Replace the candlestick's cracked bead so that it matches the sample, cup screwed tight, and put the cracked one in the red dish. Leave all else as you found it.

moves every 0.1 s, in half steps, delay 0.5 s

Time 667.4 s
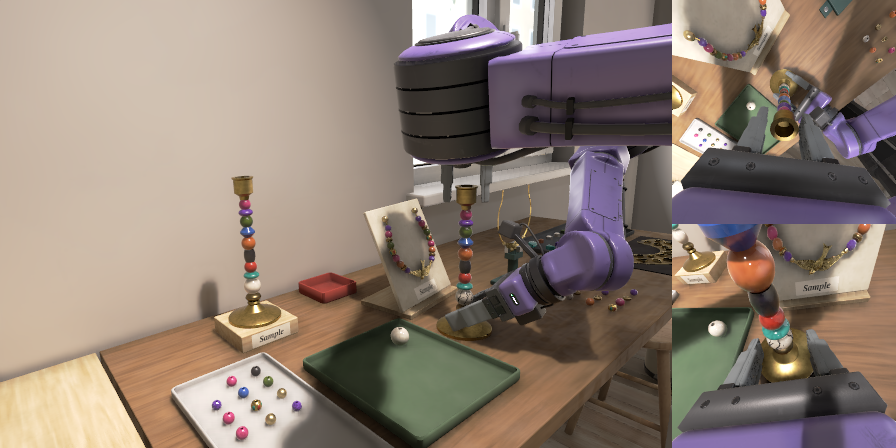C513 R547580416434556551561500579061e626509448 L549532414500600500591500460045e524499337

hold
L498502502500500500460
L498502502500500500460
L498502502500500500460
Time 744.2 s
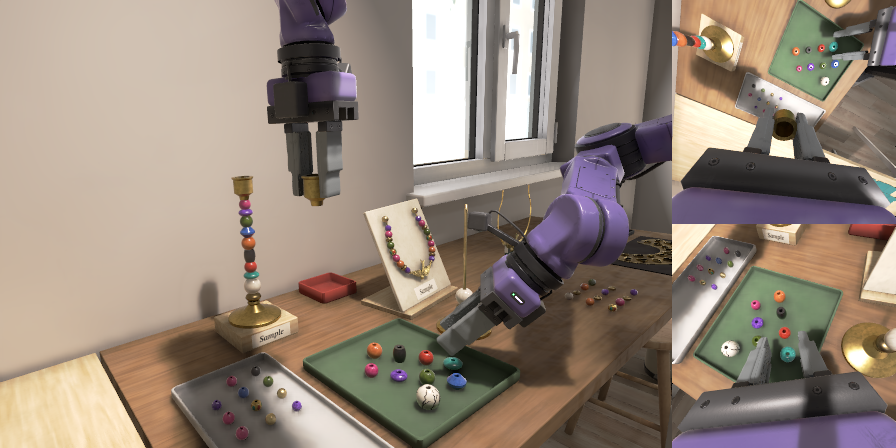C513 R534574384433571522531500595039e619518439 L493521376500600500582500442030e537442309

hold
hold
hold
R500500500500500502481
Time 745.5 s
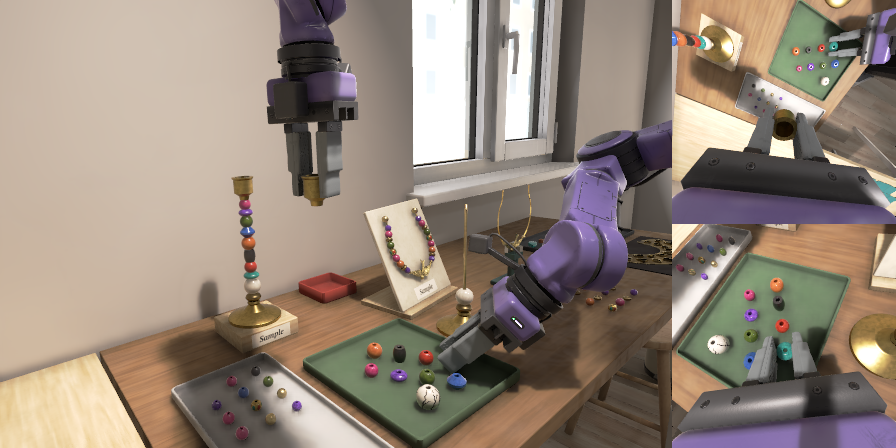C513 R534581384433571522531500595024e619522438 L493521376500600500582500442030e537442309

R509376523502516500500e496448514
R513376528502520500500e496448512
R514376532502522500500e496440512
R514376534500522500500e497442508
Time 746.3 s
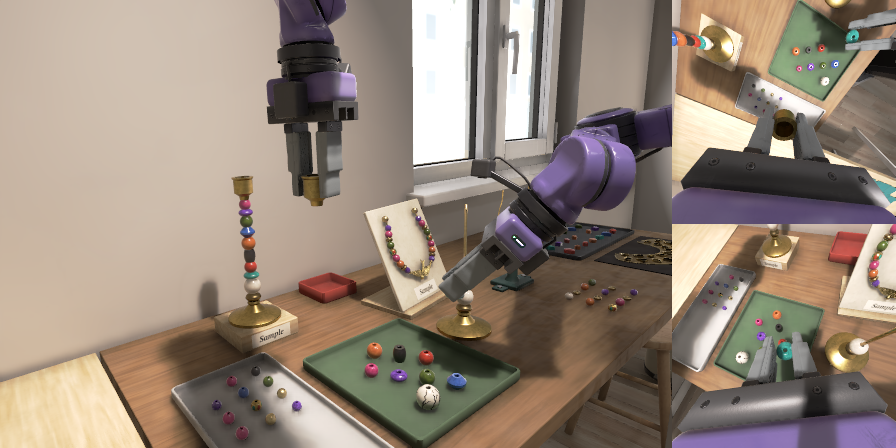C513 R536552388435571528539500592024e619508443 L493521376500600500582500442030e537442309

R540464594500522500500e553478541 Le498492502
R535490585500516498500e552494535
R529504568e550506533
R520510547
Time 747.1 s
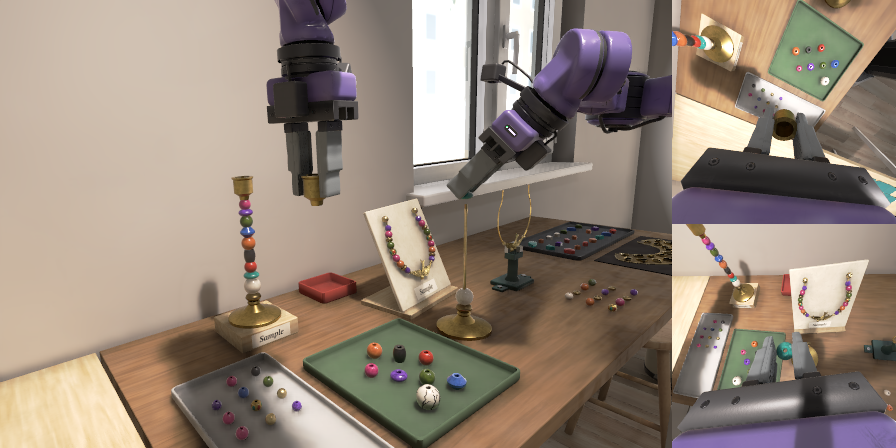C513 R544527409443571542560500580024e628495451 L493521376500600500581500442030e537442309

hold
hold
R500502502
hold
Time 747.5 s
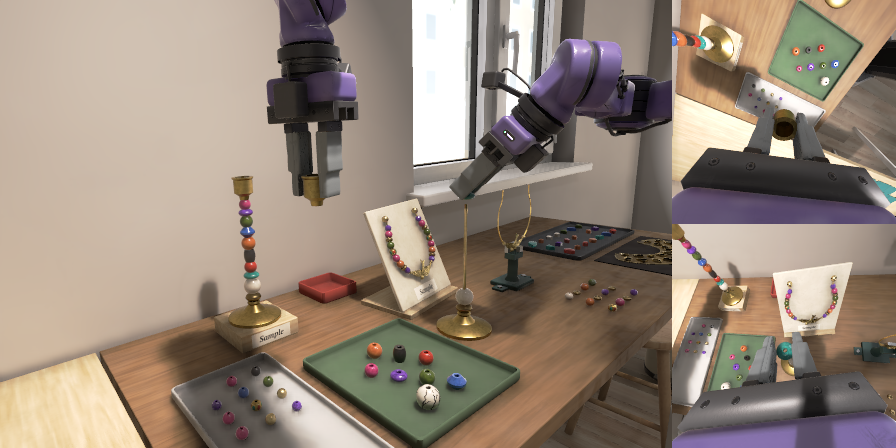C513 R547529415445571543561500579024e633497454 L493521376500600500582500442030e537442308

R499508504
R500514502
R500524500
R500536498e502526500
R500562500e502538498
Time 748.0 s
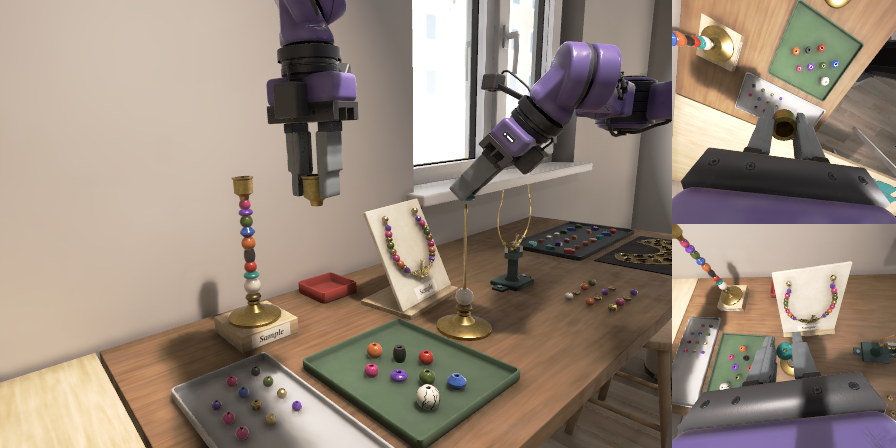C513 R547529416445571543561500579024e633497454 L493521376500600500582500442030e537442308

R500588500e506552499
R500612500e506556497
R502622500e509560495
R502618500e507554493
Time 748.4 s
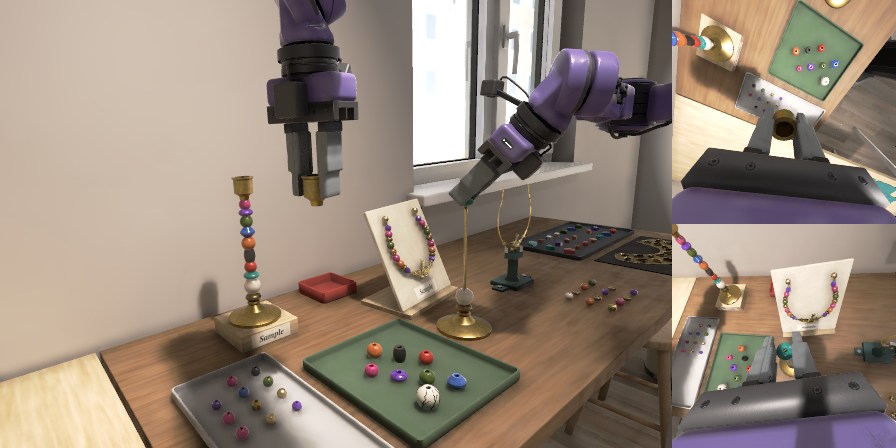C513 R547532416445571543561500579024e634498454 L493521376500600500582500442030e537442308

R502604500e507548493
R502578498
R502554498
R500528498
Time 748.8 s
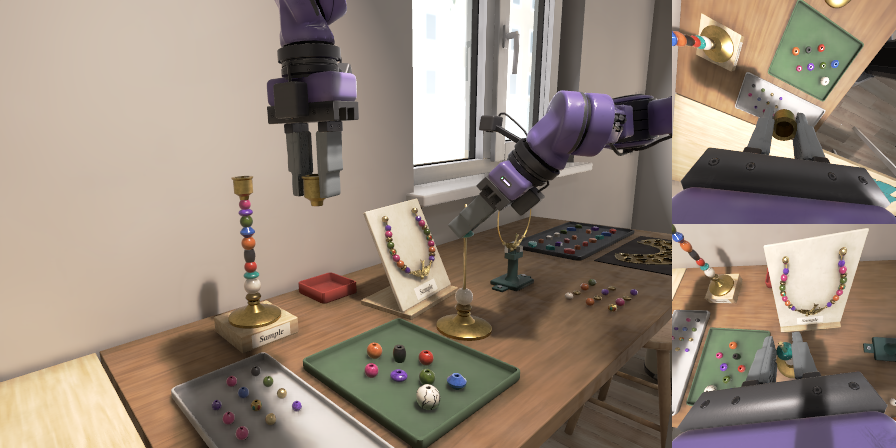C513 R547549416445571543562500579025e634508454 L493521376500600500582500442030e537442309

hold
hold
hold
R500500500500500500513
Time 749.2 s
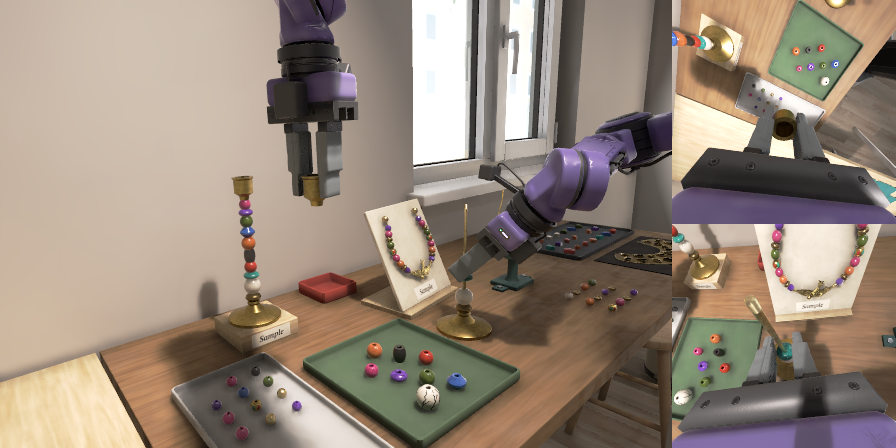C513 R547564416445571543561500579024e635514452 L493521376500600500582500442030e537442309

hold
hold
hold
R502498498
R509498493
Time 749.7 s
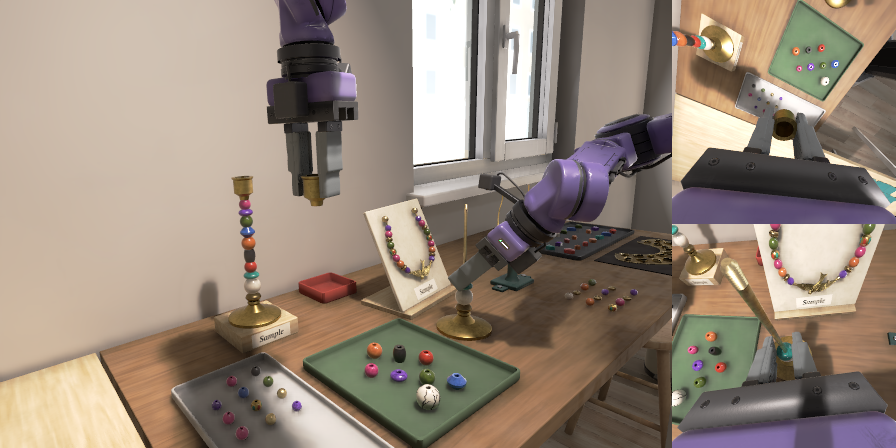C513 R547565416445571543561500579024e635515452 L493521376500600500582500442030e537442309

R520498486
R536500474e508510501
R546502460e504514499
R545506433500494500500e490522487
R530512409500486500500e471522476
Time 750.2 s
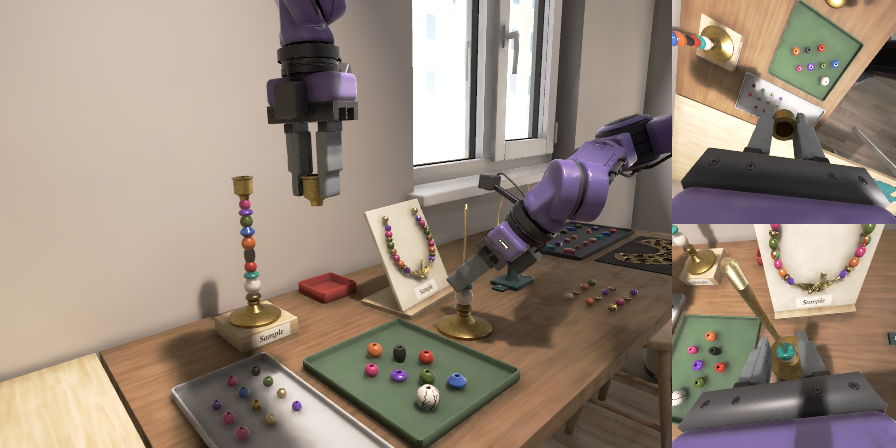C513 R547565416445571543561500579037e635515452 L493521376500600500582500442030e537442309

R485514399500476500500e448518463
R440514405500470500500e435508455
R399510426500468500500e433496455
R378506444500466500500e437488456
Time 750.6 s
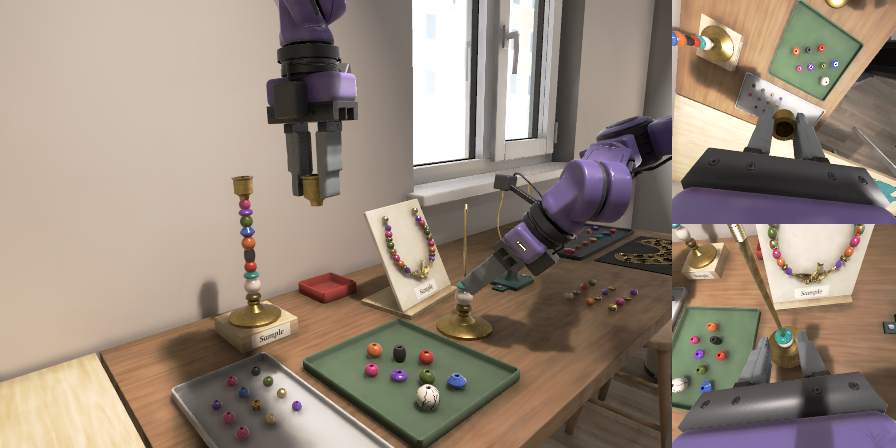C513 R553565411444571543561500579037e636516452 L493521376500600500582500442030e537442309

R374508459500468502500e445486459
R383514469500470502500e453492460
R416528479500478502500
R449534487500486502500
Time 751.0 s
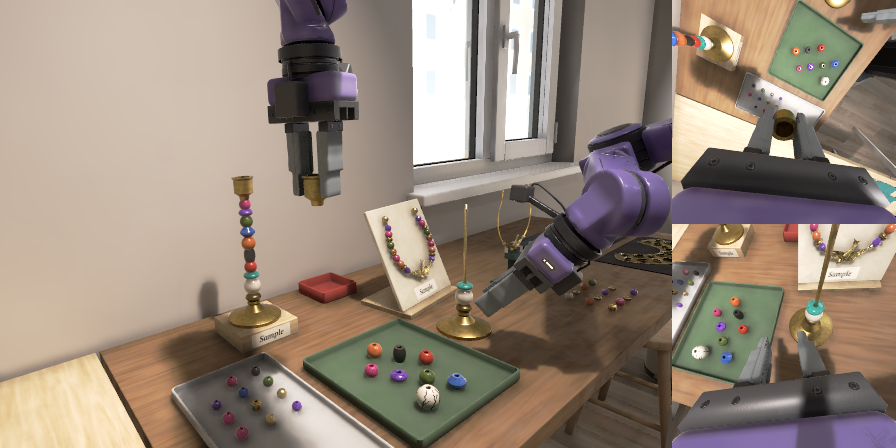C513 R547568394439571534549500587037e626519445 L493521376500600500582500442030e538442309

R478530495
hold
hold
hold
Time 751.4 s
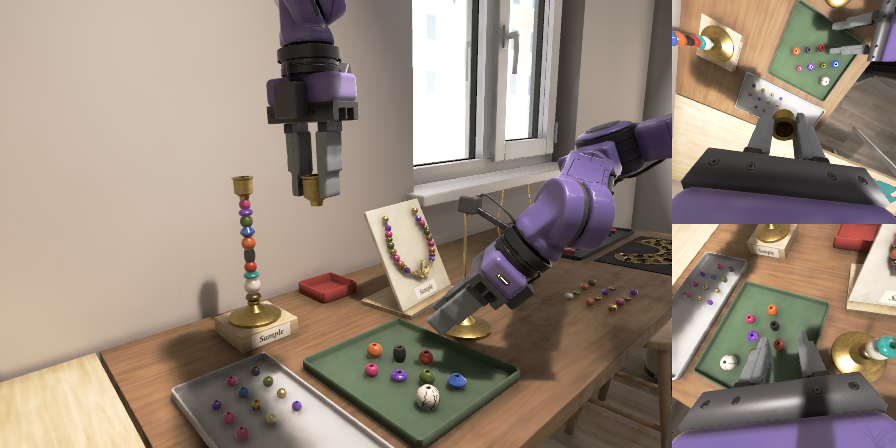C513 R530570388434571525535499594037e619517440 L493521376500600500582500442030e537442309

hold
R500516500
R500532500e503516494
R500544500e503522492
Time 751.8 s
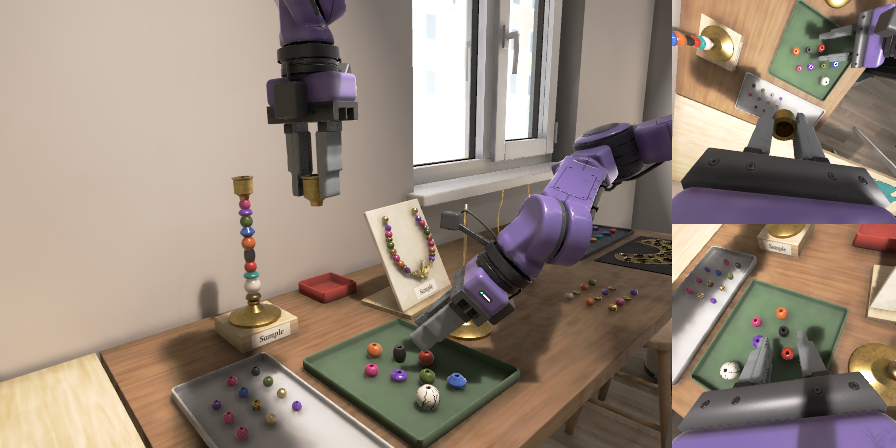C513 R525574387433571522531500595037e617518437 L493521376500600500582500442030e537442309

R500540500e503520492
R502526500e503512496
hold
hold
R500500500
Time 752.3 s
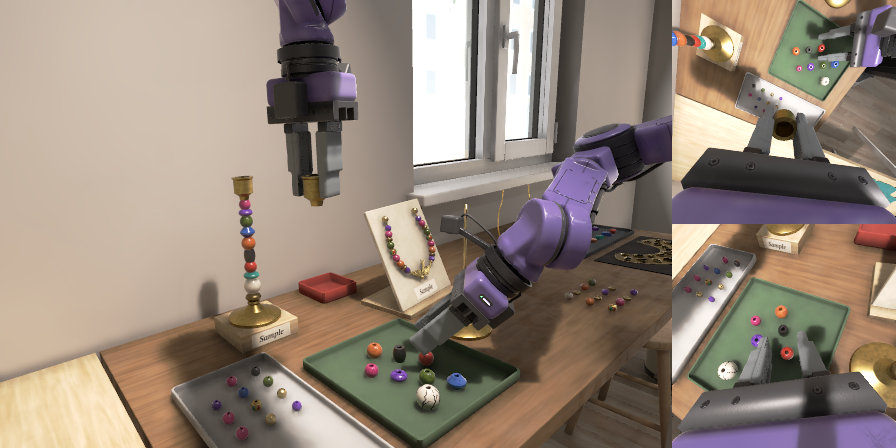C513 R525577387433571522531500595037e617520436 L493521376500600500582500442030e537442309

hold
hold
R500500500500500500478
hold
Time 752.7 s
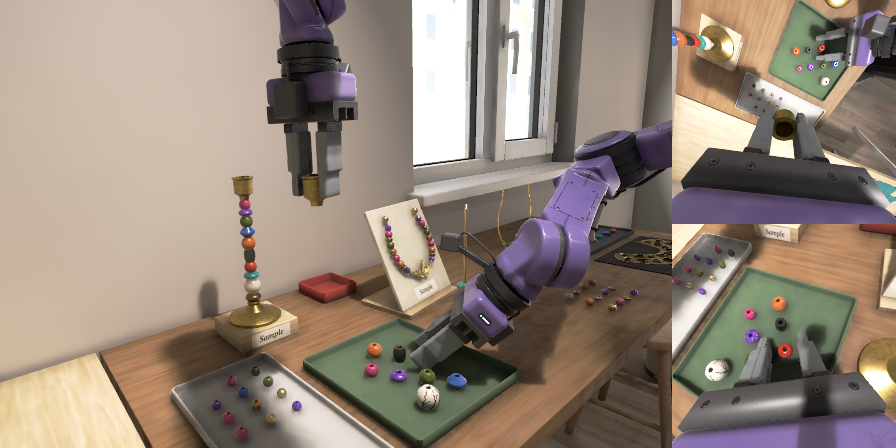C513 R525581387433571522531500595037e617522436 L493521376500600500582500442030e537442309

hold
hold
R500486500
R500462500
R502430502e500472514
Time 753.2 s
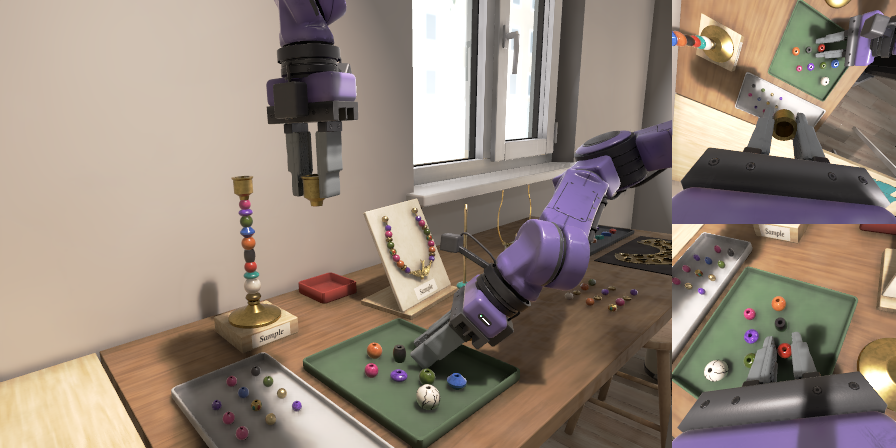C513 R525581387433571522531500595020e617522436 L493521376500600500582500442030e537442309

R505402507500504500500e501460520
R511384511500508500500e501456520
R514376518500514500500e501450520
R519374525500518498500e502448518
R522376531500520498500e502446516
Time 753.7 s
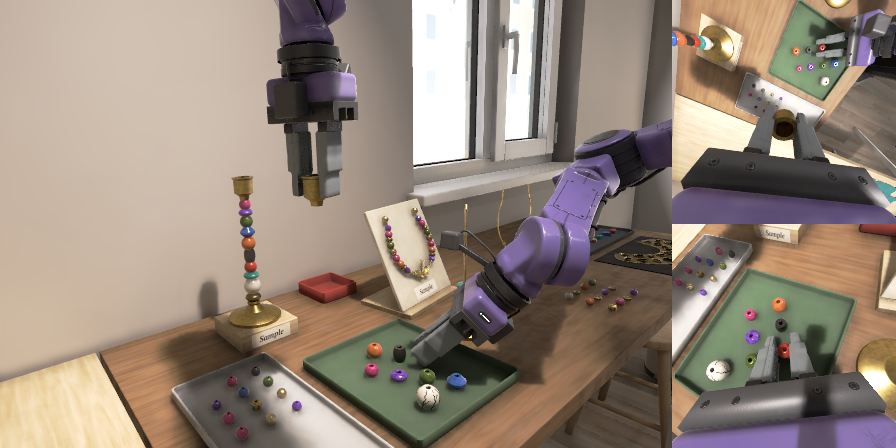C513 R525578387433570522531500595019e617519437 L493521376500600500582500442030e537442309

R526376534500522498500e504444517
R528378536500524500500e504442515
R534384547500526500500e508438515
R545398560500526500500e525440527
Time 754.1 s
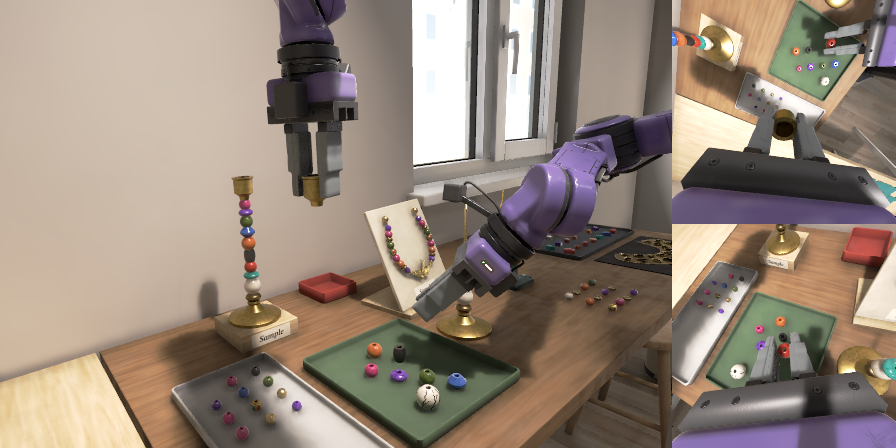C513 R527562389433570524534500594019e617514439 L493521376500600500582500442030e537442309

R555422574500526500500e539450537
R564452583500524500500e555466541
R562480579500520500500e561482544
R552498567e554496535
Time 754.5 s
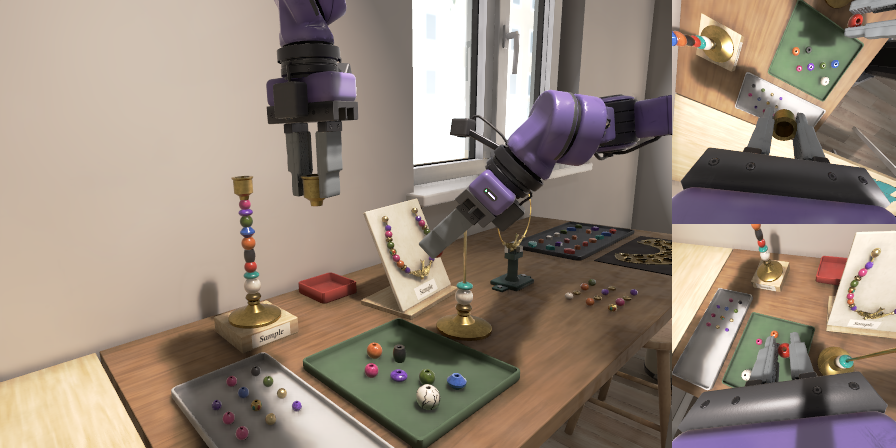C513 R531542394437571532545500589019e618505442 L493521376500600500582500442030e537442309

R538506549e545506528
R526514534
R516516520
hold
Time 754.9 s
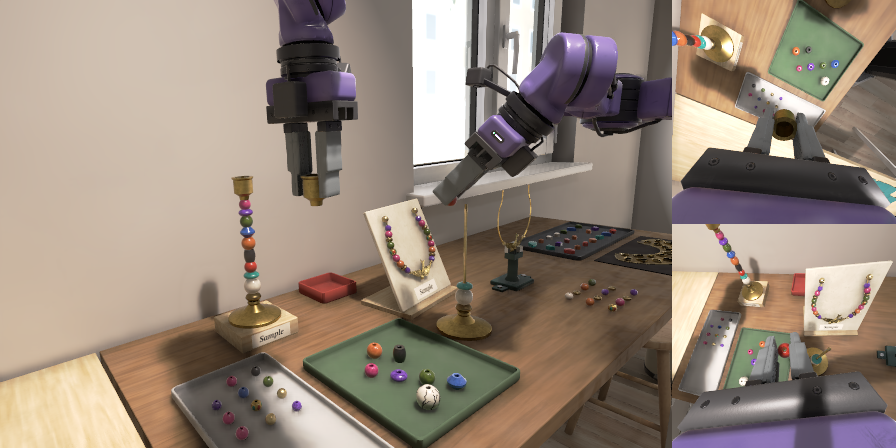C513 R539527405442571540557501582019e623496448 L493521376500600500582500442030e537442309

R503504504
hold
hold
hold
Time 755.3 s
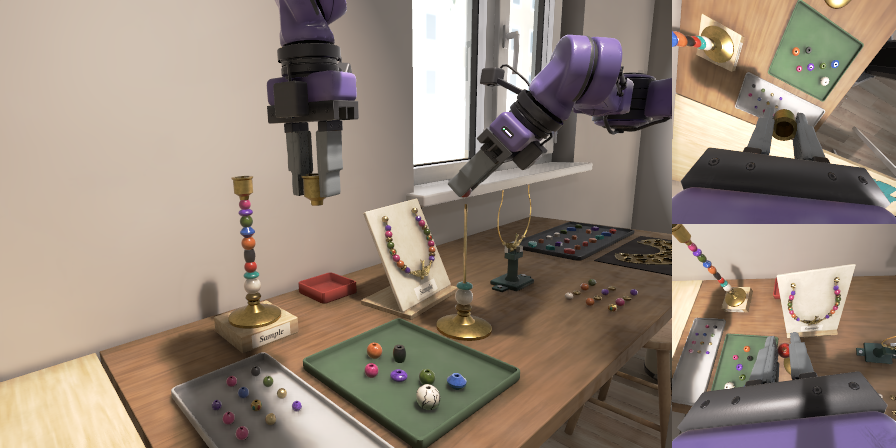C513 R546527414444571543561501579019e632496453 L493521376500600500582500442030e537442309

R500502500
R500504500
R500510500
R500514500
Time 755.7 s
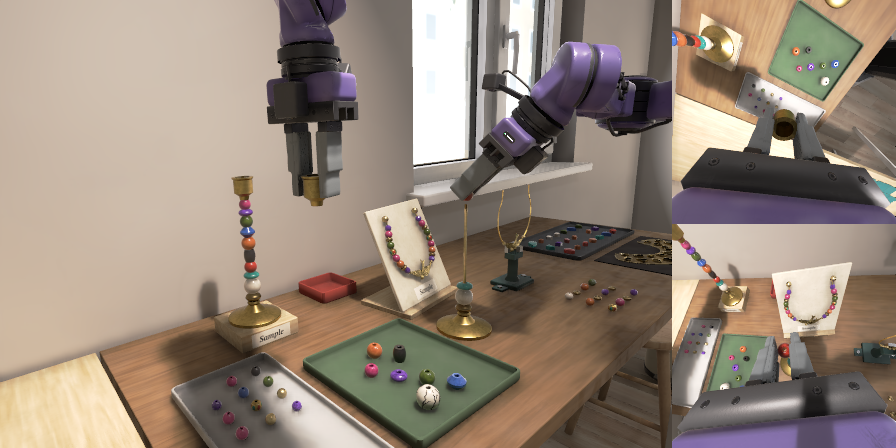C513 R547529416444571543561500579019e634497454 L493521376500600500582500442030e537442309

R500522500
R500532500
R500556500e499534496
R500580500e504546499
R500604500e503558494
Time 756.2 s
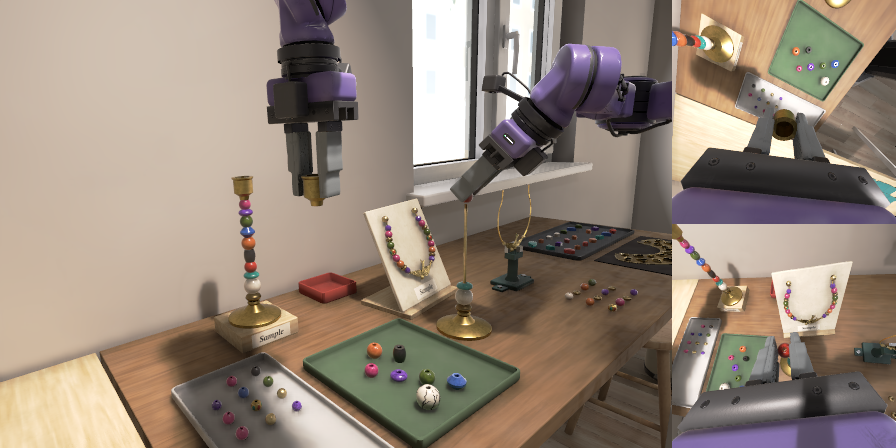C513 R547530416444571543561500579019e634497454 L493521376500600500582500442030e537442309

R500612500e507558495
R502610500e503554490
R502596500e505544493
R502572498500500500500e503532494
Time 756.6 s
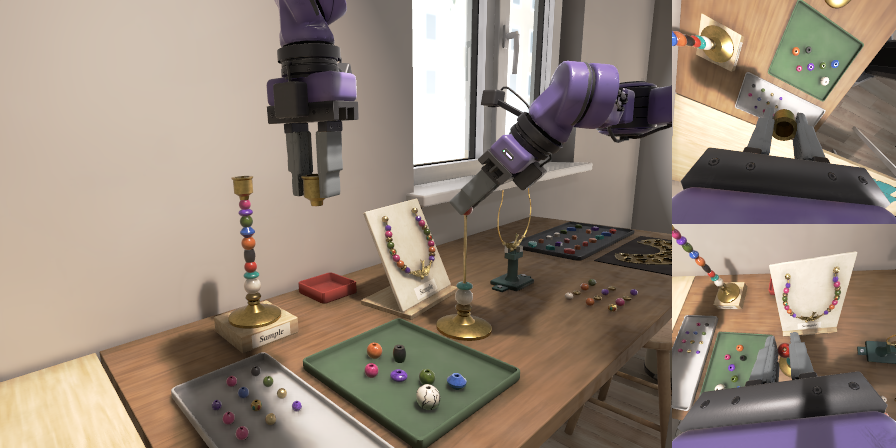C513 R547536416444571543561500579019e634500454 L493521376500600500582500442030e537442309

R502548498
hold
R500510500
hold
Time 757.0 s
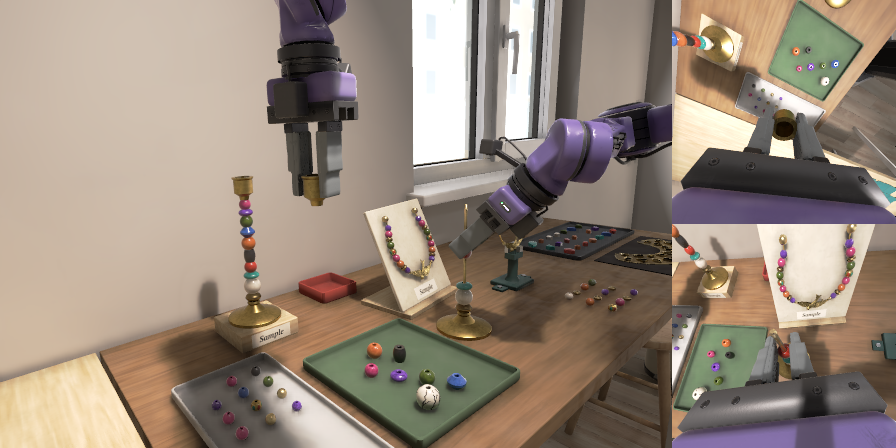C513 R547554416444571543562500579019e635509453 L493521376500600500582500442030e537442309

hold
hold
R500500500500500500513
hold
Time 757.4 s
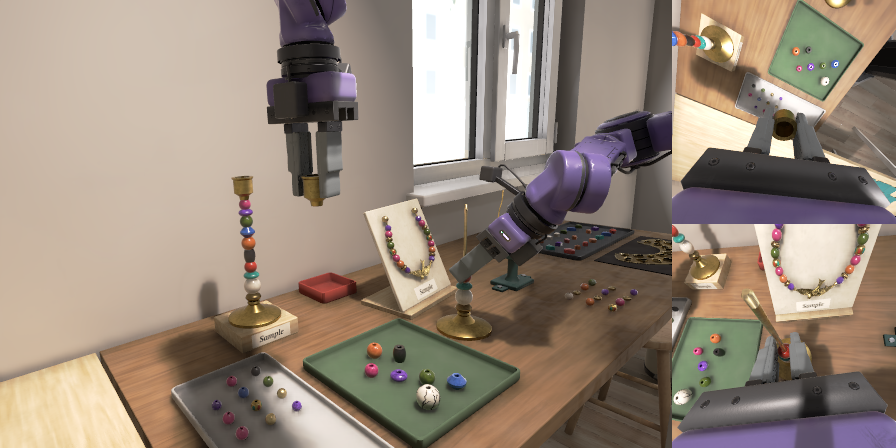C513 R547562416444571543561500579019e635514453 L493521376500600500582500442030e537442309

hold
hold
R506498497
R513498490
R527498479
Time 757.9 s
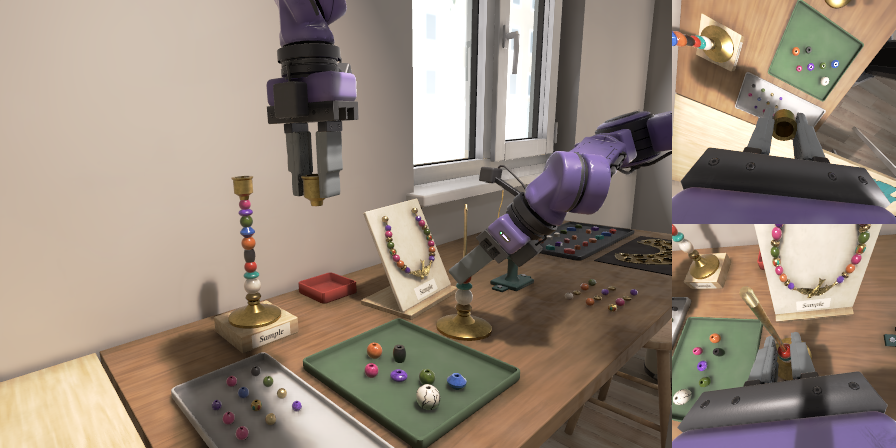C513 R547562416444571543561500579033e635514453 L493521376500600500582500442030e537442309

R540500469e504510499
R547504448500498500500e497516494
R542512423500492500500e480524481
R512518407500486500500e458524468
R466522407500478500500e441516458
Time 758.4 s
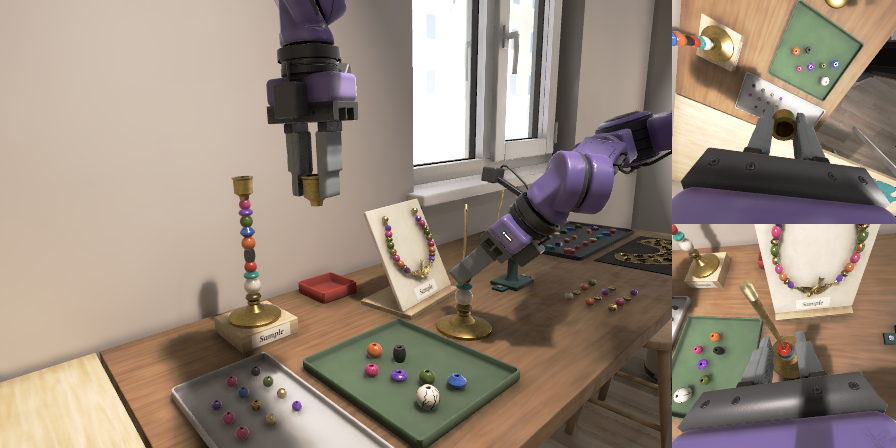C513 R548562415444571543561500579032e635513453 L493521376500600500582500442030e537442309

R421520425500474500500e437508456
R392516448500472498500e441496458
R377510468500472500500e447490461
R372506479500472500500e451486461
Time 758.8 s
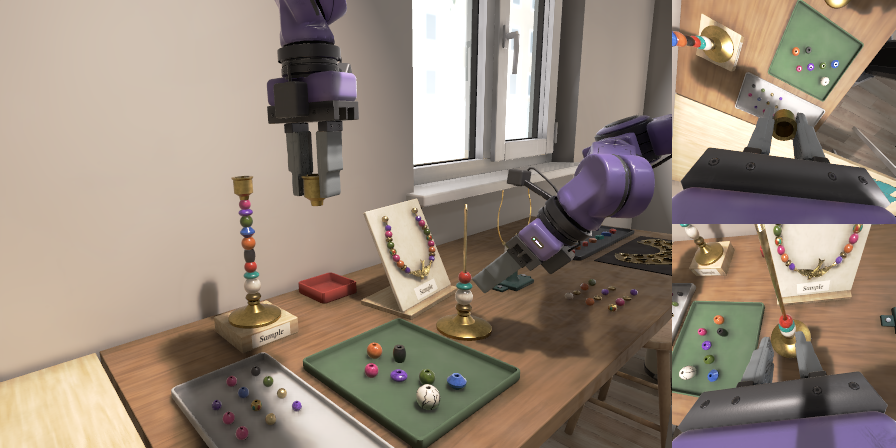C513 R555563406443571542560500580032e635515452 L493521376500600500582500442030e537442309

R373510483500474502500e453490460
R379516486500476502500e457494458
R403526489500480502500e466502463
R438534494e479508473
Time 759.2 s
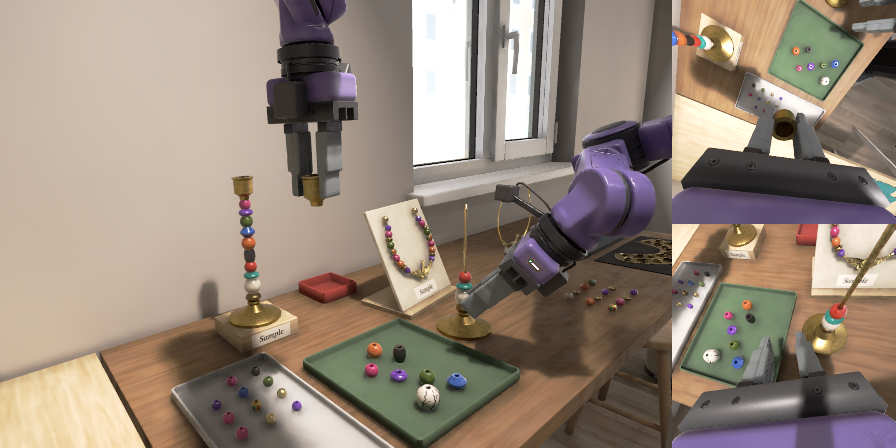C513 R543567394438571534548499588032e625518445 L493521376500600500582500442030e538442308

R470534498e492512485
R490522501498496502500
hold
hold
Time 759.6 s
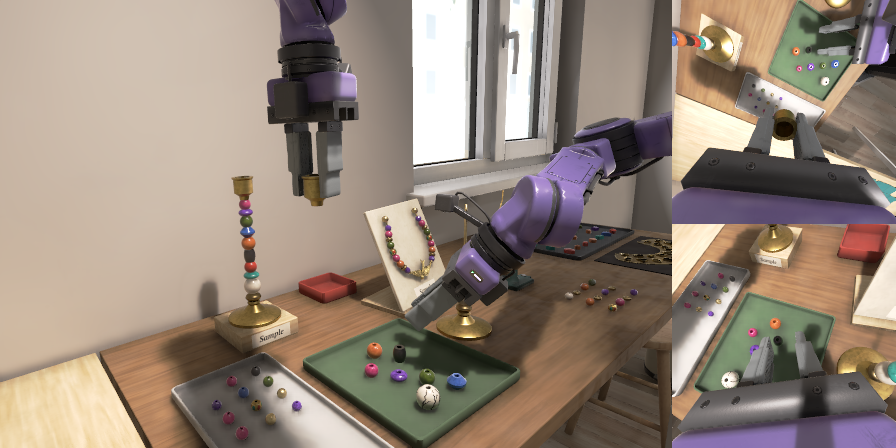C513 R520570391434571525534499594032e615516436 L493521376500600500582500442030e537442309

R500500500500500500500
hold
hold
R500516500
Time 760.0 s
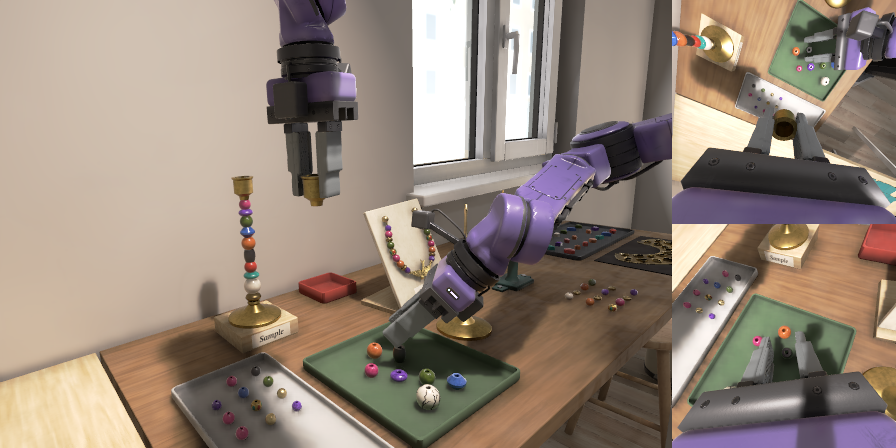C513 R517574390433571522531500595032e613517434 L493521376500600500582500442030e537442309

R500532500
R500544500
R502540500e501520492
R502526500e503516494
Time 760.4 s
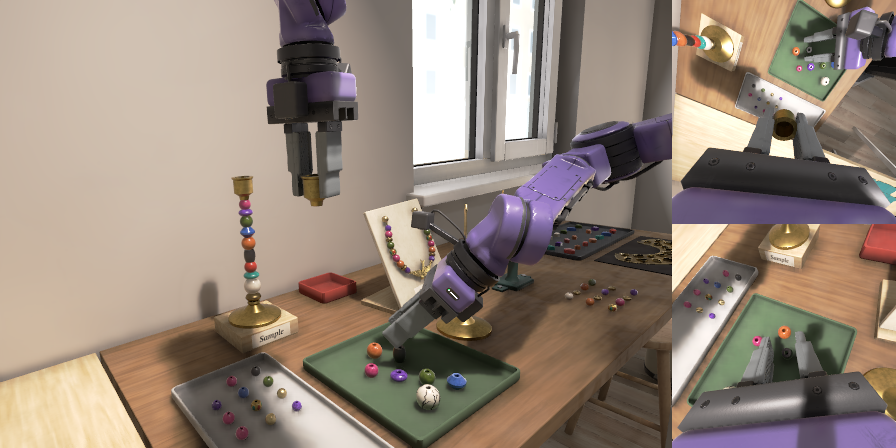C513 R517574390433571522531500595032e614517434 L493521376500600500582500442030e537442309

R502514500
hold
hold
hold
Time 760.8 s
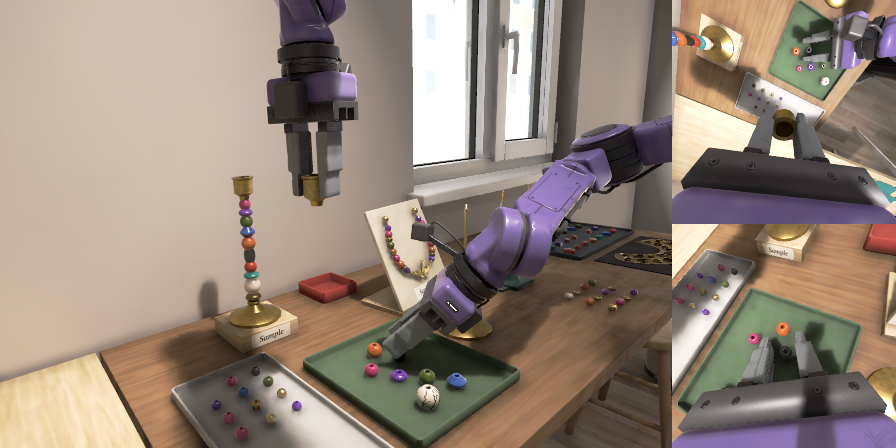C513 R516580390433571522531500595032e613519433 L493521376500600500582500442030e537442309

R500498498500500500481
hold
R500498500
hold
